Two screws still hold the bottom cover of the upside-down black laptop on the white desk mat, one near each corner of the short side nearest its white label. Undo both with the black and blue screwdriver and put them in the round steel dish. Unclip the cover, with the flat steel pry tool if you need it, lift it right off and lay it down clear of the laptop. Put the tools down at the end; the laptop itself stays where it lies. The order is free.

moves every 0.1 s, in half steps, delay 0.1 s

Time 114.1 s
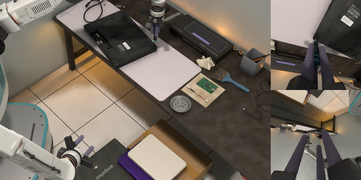C551 R459858467523557579430566473048e396737408 L533868631500600500401500512017e441779605

L497506498500414500500e516506468
L496506500500416500500e519508455
L498502499500446500500
L500498500500484500500
L499498502500530500500
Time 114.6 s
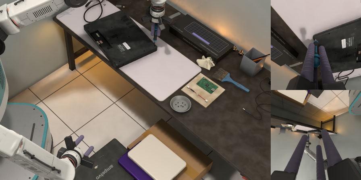C551 R459859467523557579430566473048e396737408 L533868630500600500410500457017e443778599

L497498501500568500500
L497500501500584500500
L497500501500588500500
L497502501500588500500
L497500501500586500500
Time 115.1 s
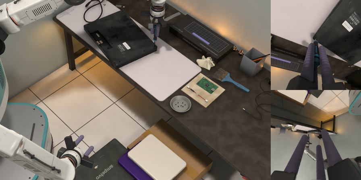C551 R459859467523557579430566473048e396737408 L533868631500600501402500522017e442778601

L499500502499586502500
L499500502499588502500
L497504501500588500500
L497502501500586500500
L497500501500586500500
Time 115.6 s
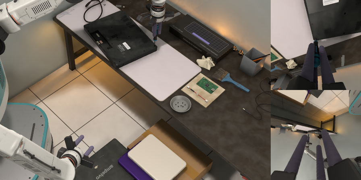C551 R459858467523557579430566473048e396737408 L533868631500600500458500591017e441779606

L497502501500588500500
L499502502498588499500
L499502502500586500500
L497502501500586500500
L498500499500588500500
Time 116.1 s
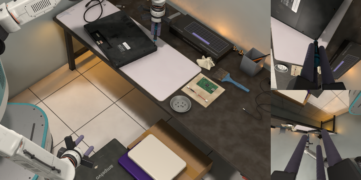C551 R459859467523557579430566473048e396737408 L533868631500600500531500595017e440780609

L498502499500588500500
L497502501500586500500
L497500501498586499500
L497500501498588499500
L499502502500588500500
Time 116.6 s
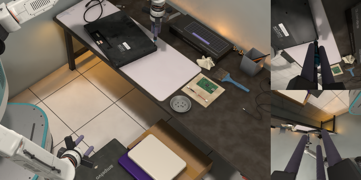C551 R459859467523557579430566473048e396737408 L533868630500600500594500533017e438782613

L499502502500586500500
L497502501500586500500e499518513
L497502501500588500500
L497502501500588500500
L497500501500586500500
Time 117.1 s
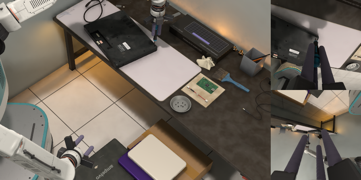C551 R459858467523557579430566473048e396737408 L533868630500600500592500460017e437784616

L497500501500586500500
L497502501500588500500
L498502499500588500500
L497502501500582500500
L499502502500552500500
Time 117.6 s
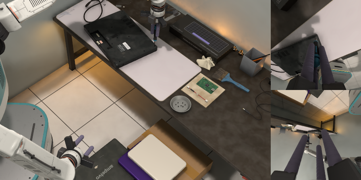C551 R459859467523557579430566473048e396737408 L533868630500600501533501406017e437786619

L499502502498520499500e502518504
L497502501
L497506501
hold
hold
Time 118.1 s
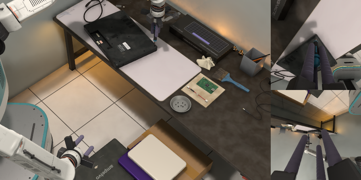C551 R459859467523557579430566473048e396737408 L533868630500600500517500401017e436788621

hold
L496500502
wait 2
L497502501
L499504502
hold
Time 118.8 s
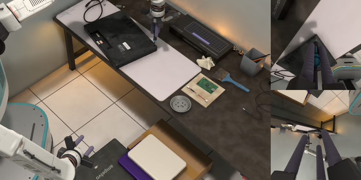C551 R459859467523557579430566473048e396737408 L533868630500600500517500401017e436788621

hold
hold
L497502501500464500500
L497504501500426500500
L498504499500414500500
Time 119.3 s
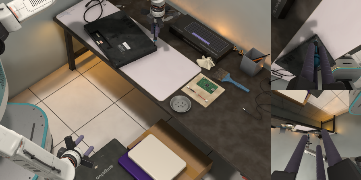C551 R459859467523557579430566473048e396737408 L533868631500600500536500407017e436787620

L497504501500414500500
L497504501500412500500
L497506501500412500500
L497506501500412500500
L497506501500412500500e510502488
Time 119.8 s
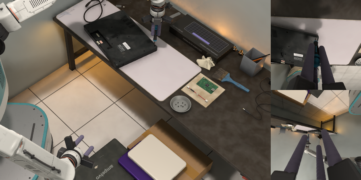C551 R459859467523557579430566473048e396737408 L533868631500600500590500456017e437785617

L497506501500414500500
L497506501500414500500
L497506501500414500500
L497506501499412502500
L497506501499412502500
